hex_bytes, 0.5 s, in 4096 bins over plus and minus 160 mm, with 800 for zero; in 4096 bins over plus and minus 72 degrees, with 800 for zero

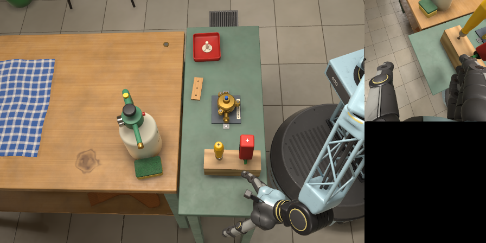R 76 1191 294, -54 79 29, 47 0 88, 152, tips 0 -93 176, 30 91 178, 0 91 178, -30 87 181. Camera 1315, -8 89 44, 100 9 0

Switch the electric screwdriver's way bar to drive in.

7917F984D7DD7EB82F000800800800800800800800800800800800800
